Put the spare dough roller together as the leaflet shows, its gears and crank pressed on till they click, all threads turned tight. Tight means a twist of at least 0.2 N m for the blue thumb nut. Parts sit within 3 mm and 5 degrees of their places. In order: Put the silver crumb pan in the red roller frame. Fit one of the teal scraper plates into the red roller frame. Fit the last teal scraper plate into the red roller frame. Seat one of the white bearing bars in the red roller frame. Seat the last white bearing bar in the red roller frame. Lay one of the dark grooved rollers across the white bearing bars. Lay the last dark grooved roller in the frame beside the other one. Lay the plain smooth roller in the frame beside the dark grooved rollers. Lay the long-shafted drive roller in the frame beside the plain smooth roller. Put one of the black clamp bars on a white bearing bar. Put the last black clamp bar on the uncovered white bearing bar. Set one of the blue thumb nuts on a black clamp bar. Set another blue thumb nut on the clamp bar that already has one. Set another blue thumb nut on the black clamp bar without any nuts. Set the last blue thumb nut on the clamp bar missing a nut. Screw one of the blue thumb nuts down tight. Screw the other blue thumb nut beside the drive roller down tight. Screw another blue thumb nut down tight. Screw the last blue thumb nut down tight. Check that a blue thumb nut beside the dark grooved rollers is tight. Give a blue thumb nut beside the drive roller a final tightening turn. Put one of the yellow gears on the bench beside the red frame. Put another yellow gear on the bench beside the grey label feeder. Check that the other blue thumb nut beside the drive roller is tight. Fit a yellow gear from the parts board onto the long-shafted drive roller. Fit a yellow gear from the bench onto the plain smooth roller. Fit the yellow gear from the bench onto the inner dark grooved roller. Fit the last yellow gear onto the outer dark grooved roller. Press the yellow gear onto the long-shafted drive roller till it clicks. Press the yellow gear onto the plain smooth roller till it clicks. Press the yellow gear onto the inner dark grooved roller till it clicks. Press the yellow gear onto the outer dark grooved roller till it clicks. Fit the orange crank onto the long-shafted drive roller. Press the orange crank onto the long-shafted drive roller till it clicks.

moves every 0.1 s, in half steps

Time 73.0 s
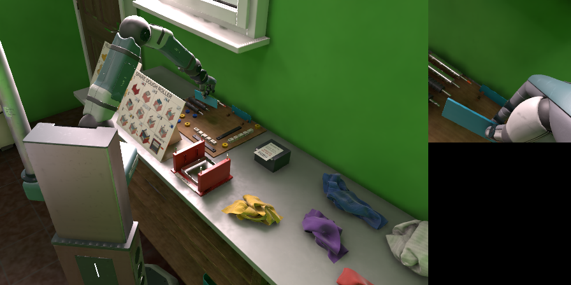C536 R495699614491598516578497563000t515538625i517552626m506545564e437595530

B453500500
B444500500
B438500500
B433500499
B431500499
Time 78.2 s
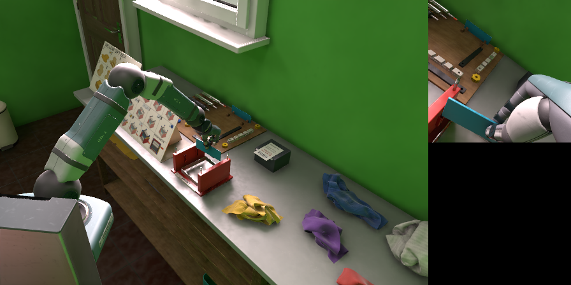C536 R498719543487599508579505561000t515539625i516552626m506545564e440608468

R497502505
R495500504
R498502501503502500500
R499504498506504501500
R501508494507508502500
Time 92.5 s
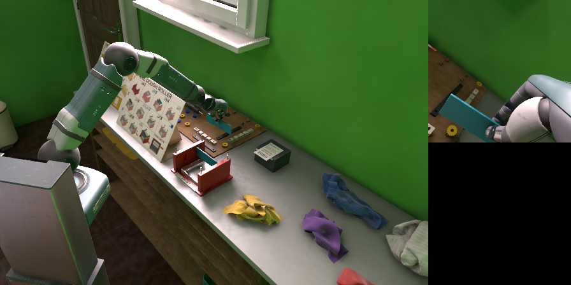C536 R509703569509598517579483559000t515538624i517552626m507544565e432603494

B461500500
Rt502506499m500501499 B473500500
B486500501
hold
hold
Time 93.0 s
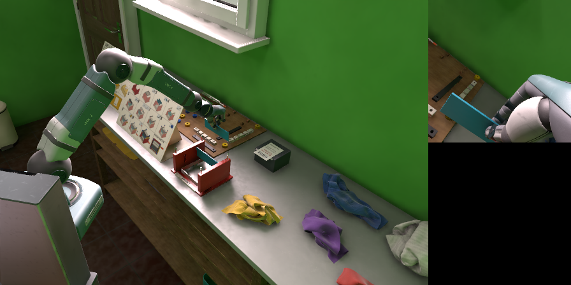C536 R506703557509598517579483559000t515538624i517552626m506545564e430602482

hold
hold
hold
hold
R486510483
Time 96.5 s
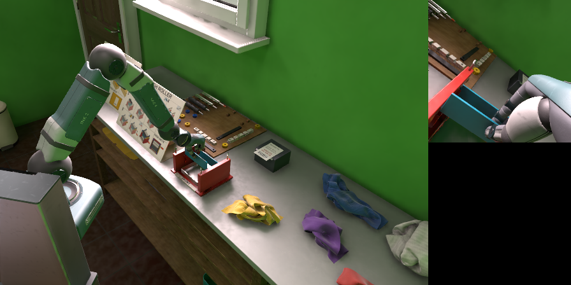C536 R485722532504599513581489557000t515538624i517552626m506545564e427598477

R500524500
R500528500
R500530500
R500528500
R500522500
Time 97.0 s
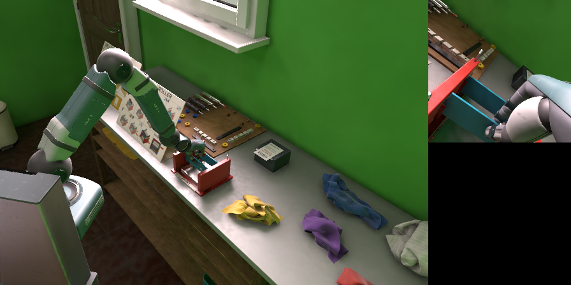C536 R485730532504599513581489557000t515538625i517552626m507545564e430602480

R500516500
R500510500
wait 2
Rt500505498i501495498
Rt500502499i500498499
Rt500499500i500501500
Rt500497500i499503500
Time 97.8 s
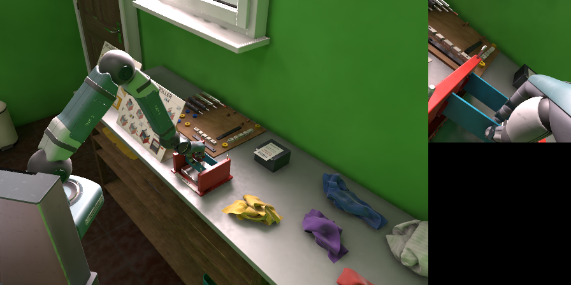C536 R485731532504599513581489557000t515537624i516553626m507545564e432604481

Rt500495500i499505500
Rt500493500i499509500m500500502
Rt500497500i499507500m500497505
Rm500499504
Ri500501500
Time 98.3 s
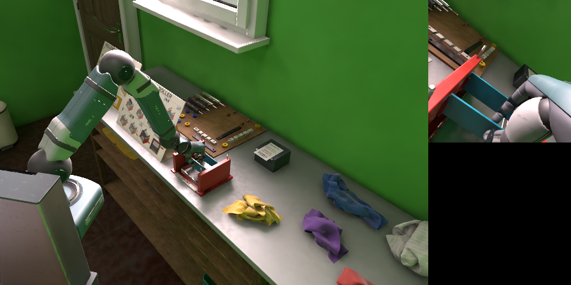C536 R485731532504599513581489557006t515532624i515561625m507543569e432604481

Rt500501500m500500502
Rm500500502
Rm500500502
Rm500500502
Rm500500502
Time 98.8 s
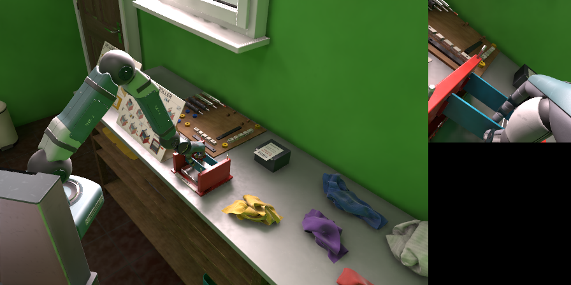C536 R485731532504599513581489557005t515533624i516561625m507543571e432604481

Rm500500502
Rm500500502
Rm499500502
hold
Rm500500501
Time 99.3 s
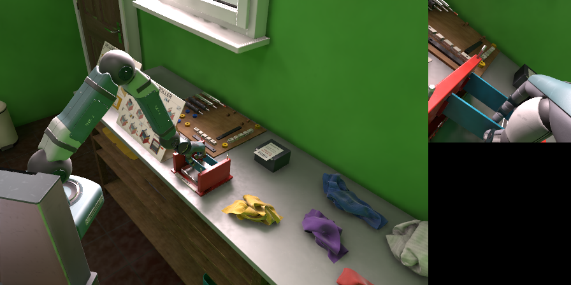C536 R485731532504599513581489557005t515533624i516561625m506543574e432604481

hold
Rt500499500i499501500
R496500501
R493498501i500501500
hold
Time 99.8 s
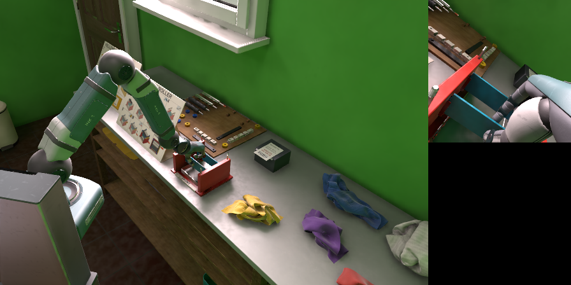C536 R484731533504599513581489557006t515532624i515562625m507543574e431603481

hold
hold
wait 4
Rt500505500i500495500
hold
Rt500505500i500495500
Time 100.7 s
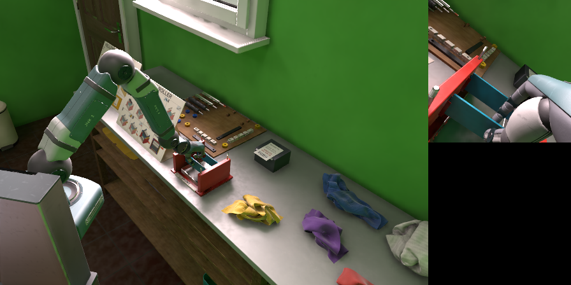C536 R484731533504599513581489557003t515534624i516560626m507543574e431603481

Rt500505500i500495500
Rt500505500i501495500
Rt500505500i501494500
R500494500t500501499i500497499
R500480500t501505498i501494498m500500498
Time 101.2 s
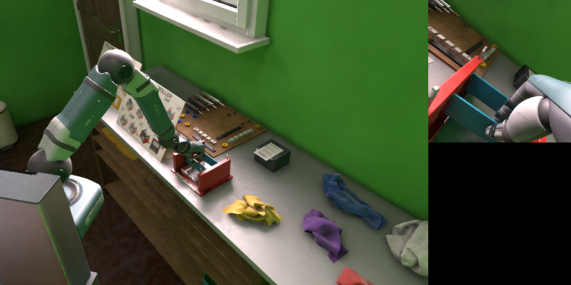C536 R484731532504599513581489557000t515539625i516554626m507543574e431603481

R500466500t501507497i501493497m500500497
R500460500m500500497
R500460500m500500497
R501462499499500501500m500500497
R501462499m500500497
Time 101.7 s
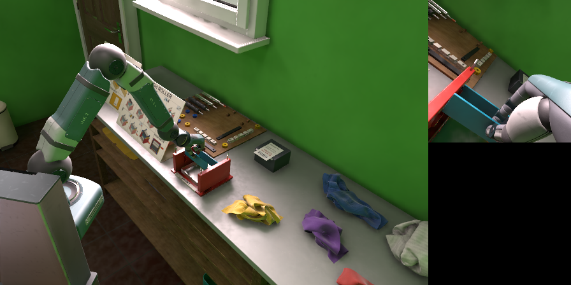C536 R484721532504599513581489557000t515540624i516553625m507543570e426597477

R500462500
R500470500m500500497
R500484500
hold
Rm500501498
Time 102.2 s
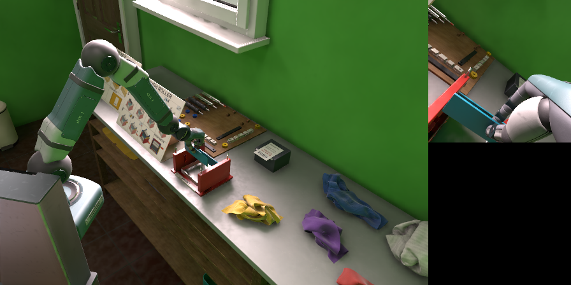C536 R484716532504599512581490557000t515540624i516553625m507544566e423594474

hold
R500492500499498499500
R500478497
R497468494
R497464491
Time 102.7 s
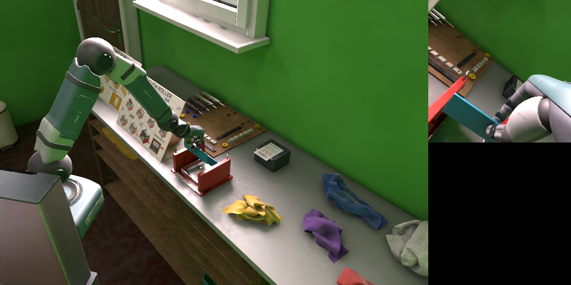C536 R484712532504599512581490558000t515540624i516553625m507545565e421592472

R499472496499500499500
R501486499
R500496500
R500500500500500500500
hold
B503500500
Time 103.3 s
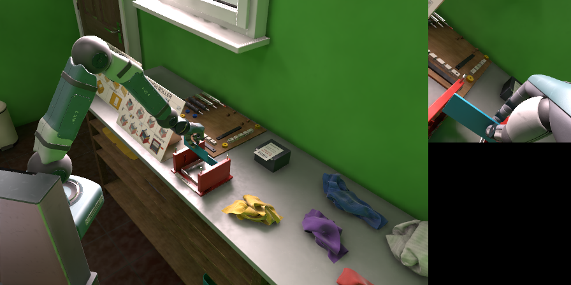C536 R484708531505599511581489558000t515540624i516553625m507545565e419590470

B513500501
B524500501
B527500501
B518500500
hold
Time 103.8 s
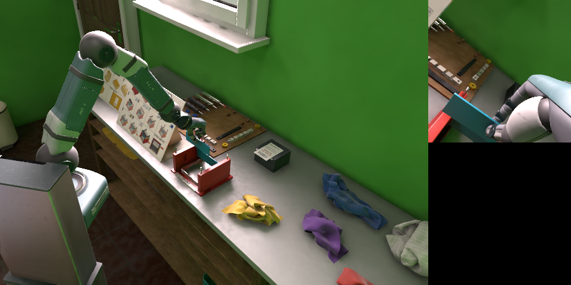C536 R486709542505599511580490559000t515540624i516553625m507545565e421590479

hold
hold
hold
hold
hold
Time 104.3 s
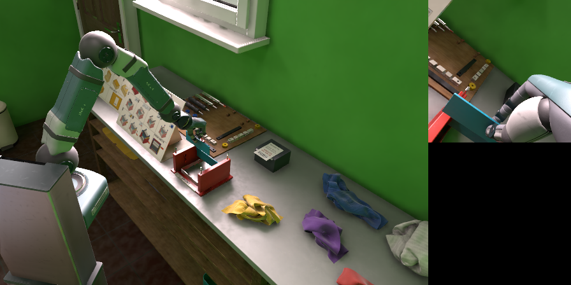C536 R486708541505599511581490558000t515540624i516553625m507545565e421590479

R496514482500502500500
R495532469499504499500
R493538462
R493532465499504499500
R495520477
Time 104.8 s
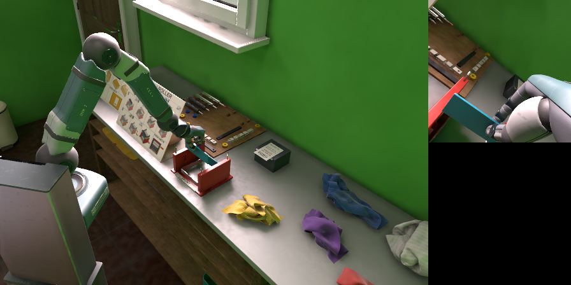C536 R485714534505599511582489557000t515540624i516553625m507545565e423591479

hold
hold
R501500499
hold
hold
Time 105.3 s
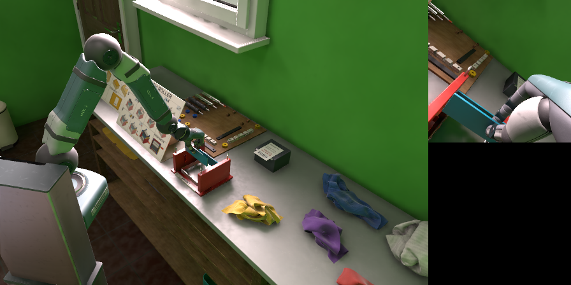C536 R484716532506599511582489556000t515540624i516553625m507545565e424592479

R499502501496494496500
R499506501494488491500
R500512500
R500516500
R499512501500498500500
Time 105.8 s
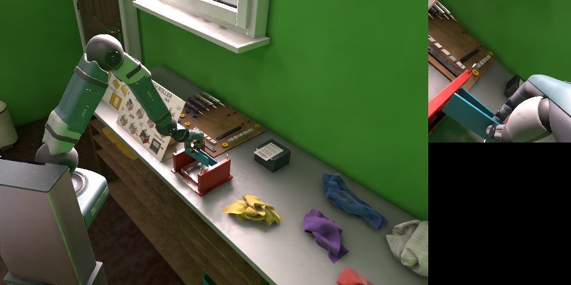C536 R484718532509599508579488561000t515540624i516553625m507545565e425593481

R496506504
hold
R497500503
R500502503501500501500
R501506501503504503500
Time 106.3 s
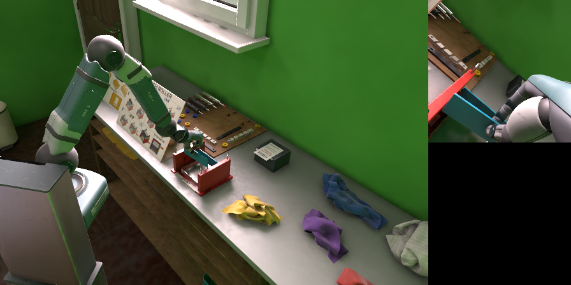C536 R484719533509599508578488561000t515540624i516553625m507545565e426593481

R501508499503506506500
R503510497503508506500
R504512496503506503500
R503516497503504503500
R501520499
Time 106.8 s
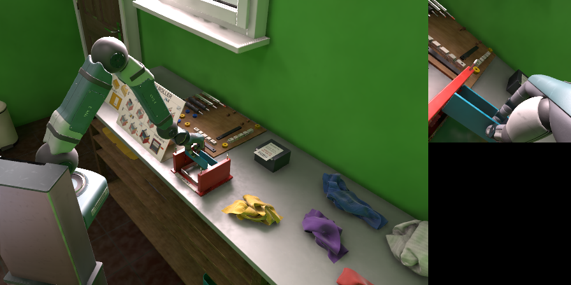C536 R484722533506599510582489557000t515540624i516553625m507545565e428595483

R501524499
R500528497500500500500
R499530499
R500528500
R500524500
